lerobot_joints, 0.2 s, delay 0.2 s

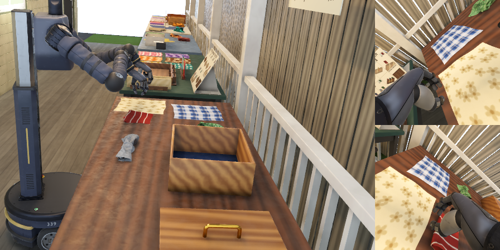R joints 53 27 -71 117 22 -106 87, 486 -77 113, 0 0 -100, 96 -29 0, 21, tips 15 29 124, 24 64 125, 6 65 125, -10 40 66, -21 40 60. L joints 38 34 -41 109 33 -80 30, 555 144 113, 0 0 -100, -96 29 0, 21, tips 15 -29 124, 23 -65 125, 6 -65 125, -10 -41 66, -21 -40 59. Torso joints 695. Base. Camera 116 -2179 686, 29 90 -33, 96 -28 8
{"right_j1.pos": 53.1, "right_j2.pos": 26.8, "right_j3.pos": -70.6, "right_j4.pos": 117.1, "right_j5.pos": 22.4, "right_j6.pos": -106.4, "right_j7.pos": 87.0, "right_grip.pos": 22, "right_thumb_x.pos": 15.4, "right_thumb_y.pos": 28.7, "right_thumb_z.pos": 124.0, "right_index_x.pos": 24.0, "right_index_y.pos": 64.3, "right_index_z.pos": 124.9, "right_middle_x.pos": 6.0, "right_middle_y.pos": 64.6, "right_middle_z.pos": 125.5, "right_ring_x.pos": -10.2, "right_ring_y.pos": 40.2, "right_ring_z.pos": 66.4, "right_little_x.pos": -21.0, "right_little_y.pos": 39.5, "right_little_z.pos": 59.5, "left_j1.pos": 37.9, "left_j2.pos": 33.9, "left_j3.pos": -41.4, "left_j4.pos": 108.9, "left_j5.pos": 33.5, "left_j6.pos": -79.9, "left_j7.pos": 30.2, "left_grip.pos": 22, "left_thumb_x.pos": 14.9, "left_thumb_y.pos": -28.9, "left_thumb_z.pos": 124.2, "left_index_x.pos": 23.4, "left_index_y.pos": -64.8, "left_index_z.pos": 125.4, "left_middle_x.pos": 6.4, "left_middle_y.pos": -65.2, "left_middle_z.pos": 125.1, "left_ring_x.pos": -9.9, "left_ring_y.pos": -40.7, "left_ring_z.pos": 65.8, "left_little_x.pos": -21.5, "left_little_y.pos": -39.5, "left_little_z.pos": 59.2, "t1.pos": 695.4, "forward.pos": 0.0, "left.pos": 0.0, "turn_left.pos": 0.0}

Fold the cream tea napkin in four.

{"right_j1.pos": 53.0, "right_j2.pos": 27.1, "right_j3.pos": -70.5, "right_j4.pos": 117.3, "right_j5.pos": 22.4, "right_j6.pos": -106.3, "right_j7.pos": 87.0, "right_grip.pos": 22, "right_thumb_x.pos": 15.6, "right_thumb_y.pos": 28.3, "right_thumb_z.pos": 124.0, "right_index_x.pos": 24.1, "right_index_y.pos": 64.2, "right_index_z.pos": 125.0, "right_middle_x.pos": 6.0, "right_middle_y.pos": 64.5, "right_middle_z.pos": 125.5, "right_ring_x.pos": -10.3, "right_ring_y.pos": 40.6, "right_ring_z.pos": 65.6, "right_little_x.pos": -20.7, "right_little_y.pos": 39.5, "right_little_z.pos": 59.7, "left_j1.pos": 38.0, "left_j2.pos": 33.7, "left_j3.pos": -41.5, "left_j4.pos": 108.8, "left_j5.pos": 33.3, "left_j6.pos": -80.0, "left_j7.pos": 30.3, "left_grip.pos": 22, "left_thumb_x.pos": 15.4, "left_thumb_y.pos": -28.2, "left_thumb_z.pos": 123.8, "left_index_x.pos": 23.4, "left_index_y.pos": -64.7, "left_index_z.pos": 125.4, "left_middle_x.pos": 6.5, "left_middle_y.pos": -65.3, "left_middle_z.pos": 125.6, "left_ring_x.pos": -9.9, "left_ring_y.pos": -40.7, "left_ring_z.pos": 65.7, "left_little_x.pos": -21.2, "left_little_y.pos": -39.4, "left_little_z.pos": 58.6, "t1.pos": 695.4, "forward.pos": 0.0, "left.pos": 0.0, "turn_left.pos": 1.3}
